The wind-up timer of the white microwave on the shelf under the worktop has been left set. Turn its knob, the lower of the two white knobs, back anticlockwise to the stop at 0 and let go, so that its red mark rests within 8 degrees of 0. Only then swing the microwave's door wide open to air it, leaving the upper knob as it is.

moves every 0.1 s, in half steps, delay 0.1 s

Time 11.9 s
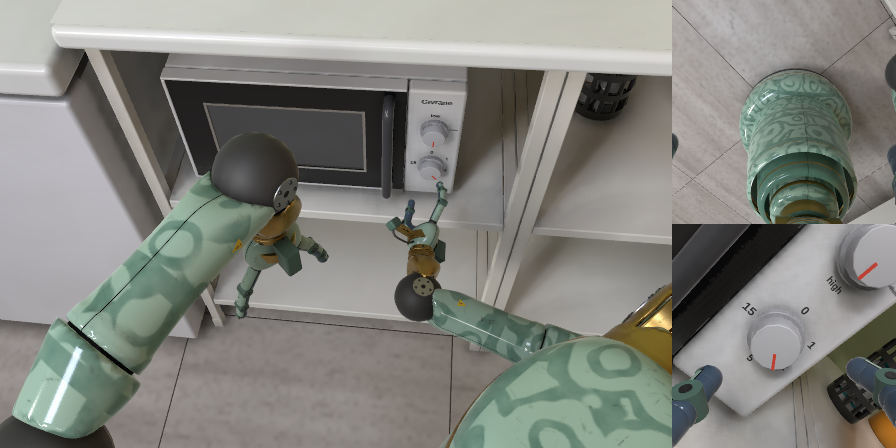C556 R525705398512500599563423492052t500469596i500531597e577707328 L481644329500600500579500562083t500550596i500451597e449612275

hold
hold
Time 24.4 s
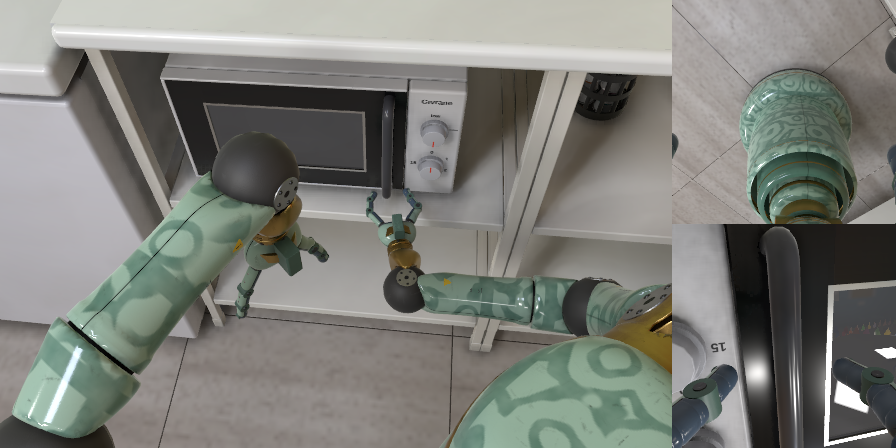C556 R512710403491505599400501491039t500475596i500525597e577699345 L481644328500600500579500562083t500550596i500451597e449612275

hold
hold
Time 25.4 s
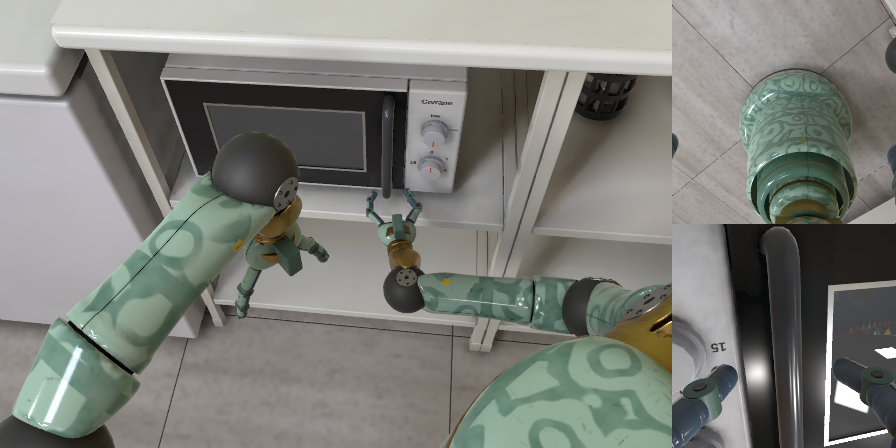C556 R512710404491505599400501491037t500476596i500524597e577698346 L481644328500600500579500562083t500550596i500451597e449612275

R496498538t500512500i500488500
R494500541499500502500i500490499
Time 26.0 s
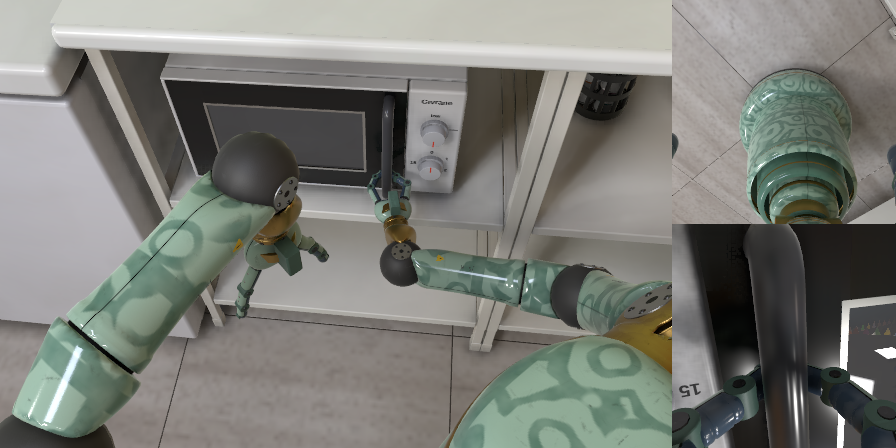C556 R511710414490505599400500490003t500493595i500507595e573696349 L481644329500600500579500562083t500550596i500451597e449612275

Rt500525479i500468467
Rt500518488i500475480
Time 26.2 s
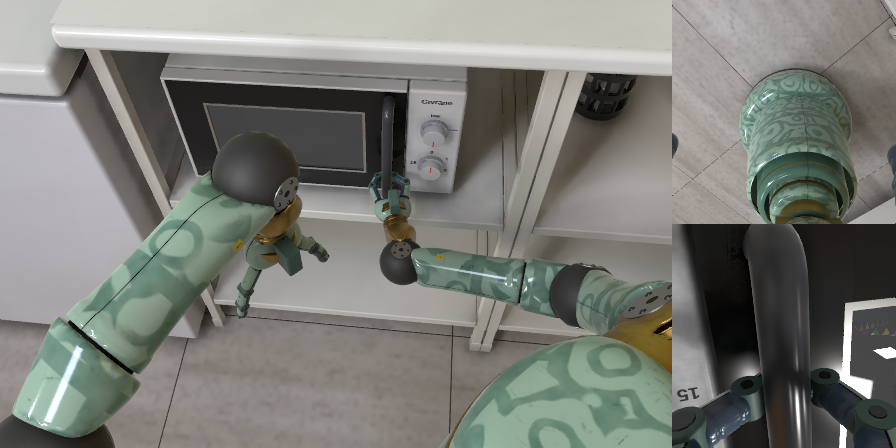C556 R511711414490505599400500490000t500497593i500502593e573696349 L481644329500600500579500562083t500550596i500451597e449612275

R500498491t500514491i500480486
R499498482t500511494i500484491
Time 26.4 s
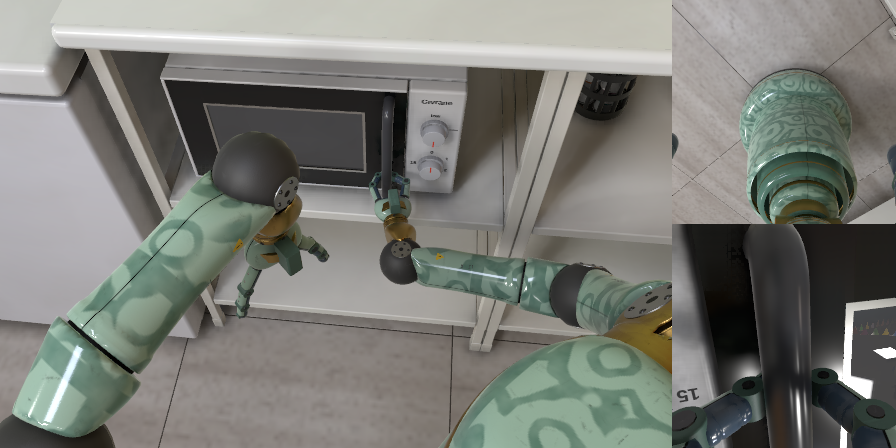C556 R511711414490505599400500490000t500496594i500502593e573696349 L481644329500600500579500562083t500550596i500451597e449612275

R495498472500502500500t500509496i500487493
R492498459500504500500t500507497i500490495
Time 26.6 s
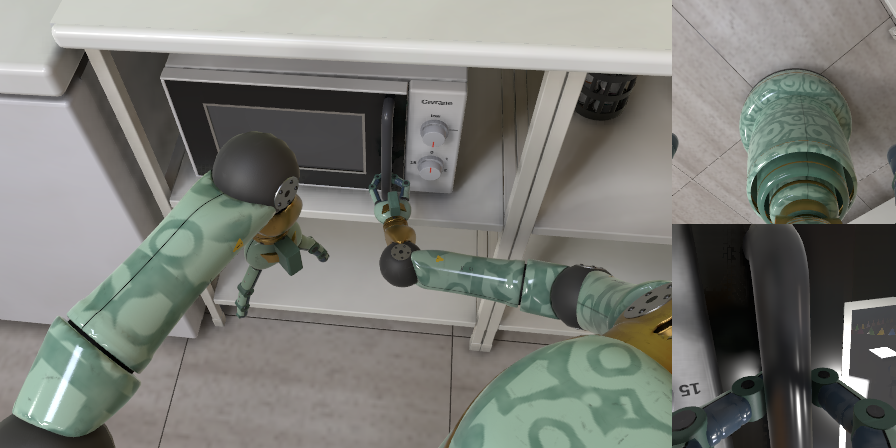C556 R511710413491505599400500491000t500497594i500502594e573696349 L481644329500600500579500562083t500550596i500451597e449612275

R487498446500504500500t500504498i500494497
R483498437500506500500t500503499i500496498
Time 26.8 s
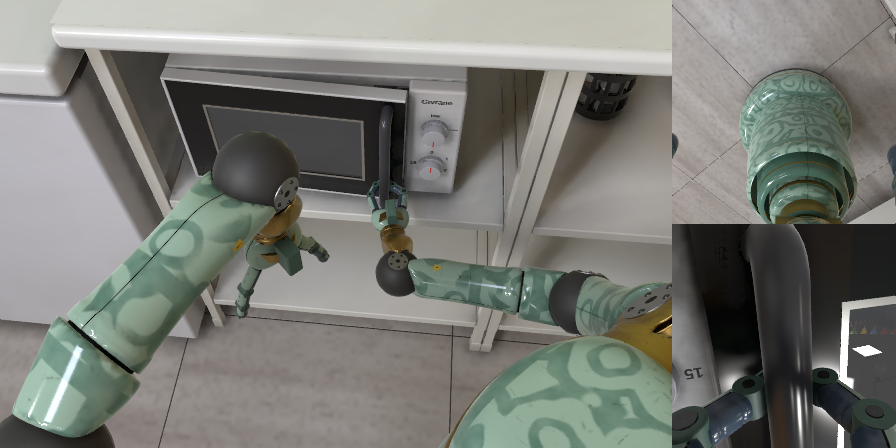C556 R509710408492505600400500492000t500496594i500502594e573697347 L481644328500600500579500562083t500550596i500451597e449612275

R477498430500508500500t500501500i500498500
R471498425500510500500t500496502i500505502
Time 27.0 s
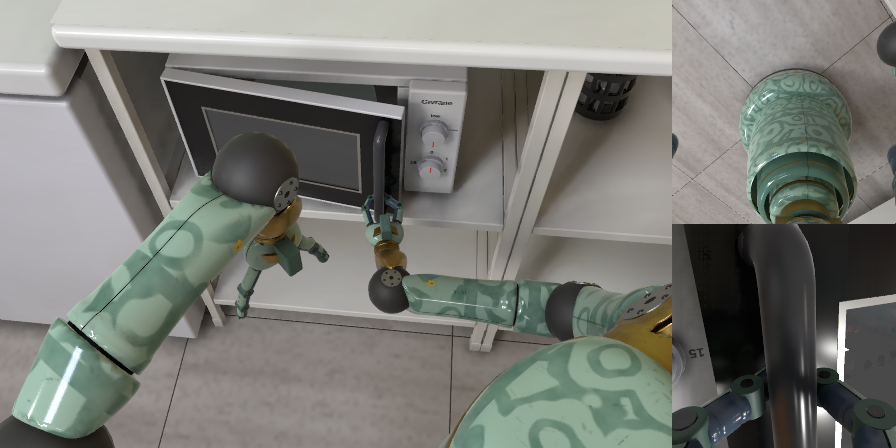C556 R507711401495505600400500495000t500495595i500503595e571699344 L481644328500600500579500562083t500550596i500451597e449612275

R465498422502510501500i500505502
R462498425500510500500e451510469
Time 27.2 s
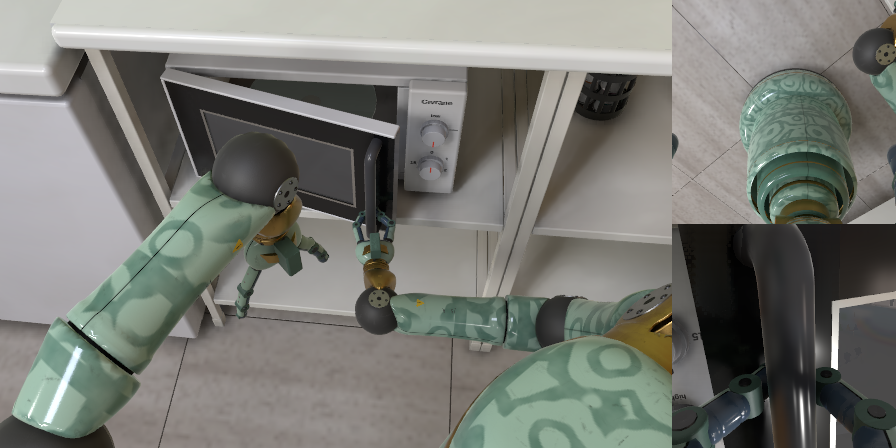C556 R503710391499505600400500499002t500493596i500506596e565702338 L481644328500600500579500562083t500550596i500451597e449612275

R462498434500510500500
R464496444500508500500
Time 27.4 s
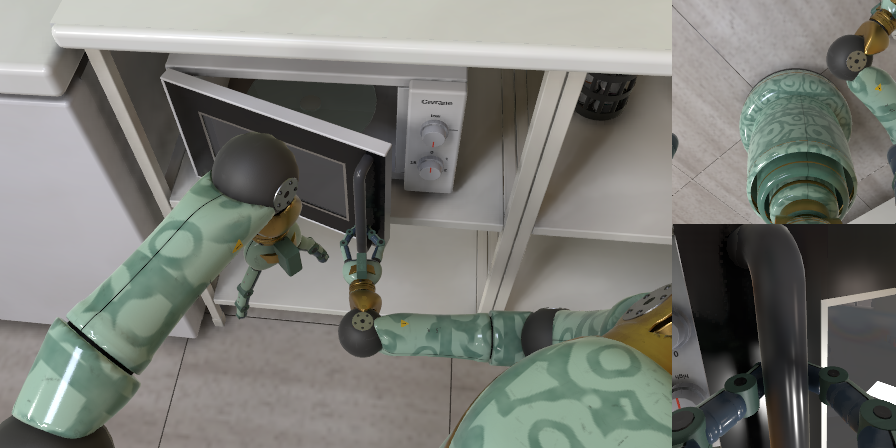C556 R499710385502505600400500502005t500492597i500508597e563703337 L481644328500600500579500562083t500550596i500451597e449612275

R470498455500506500500
R476498465500504500500
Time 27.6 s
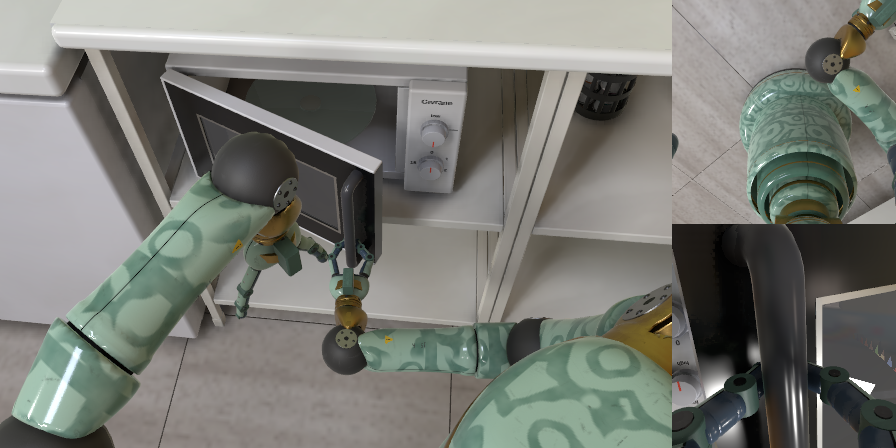C556 R495710379505505600400500505005t500492597i500508597e555703332 L481644328500600500579500562083t500550596i500451597e449612275

R484498477
R491498487500502500500
